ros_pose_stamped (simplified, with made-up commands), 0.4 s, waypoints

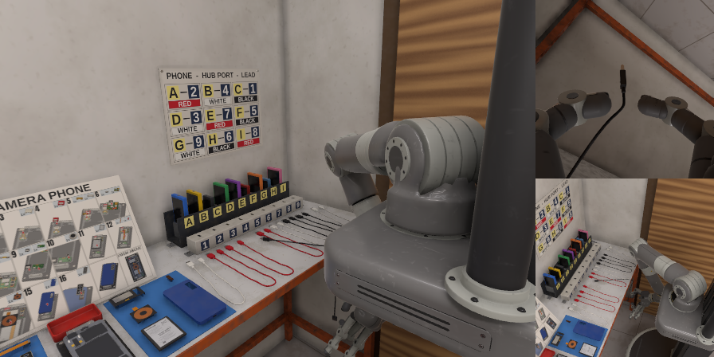R 358 -236 562, 76 -7 -65, -31 84 -45, 26, tips 0 -26 158, 30 125 157, 0 24 160, -30 125 157. Base. Camera -108 535 1267, 68 -68 -27, -72 -70 -4
pose: {position: {x: 0.3580, y: -0.2364, z: 0.5622}, orientation: {x: -0.242, y: 0.874, z: -0.147, w: 0.394}}
gripper: {position: 0.0264}
thumb: {thumb_x: 0.0000, thumb_y: -0.0259, thumb_z: 0.1576}
index: {index_x: 0.0303, index_y: 0.1248, index_z: 0.1568}
middle: {middle_x: 0.0000, middle_y: 0.0238, middle_z: 0.1599}
ring: {ring_x: -0.0303, ring_y: 0.1249, ring_z: 0.1567}
base: {forward: 0.0000, left: 0.0000, turn_left: 0.000}

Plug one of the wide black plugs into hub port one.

pose: {position: {x: 0.3786, y: -0.2370, z: 0.5389}, orientation: {x: -0.242, y: 0.867, z: -0.189, w: 0.392}}
gripper: {position: 0.0262}
thumb: {thumb_x: 0.0000, thumb_y: -0.0261, thumb_z: 0.1578}
middle: {middle_x: 0.0000, middle_y: 0.0240, middle_z: 0.1600}
ring: {ring_x: -0.0303, ring_y: 0.1248, ring_z: 0.1567}
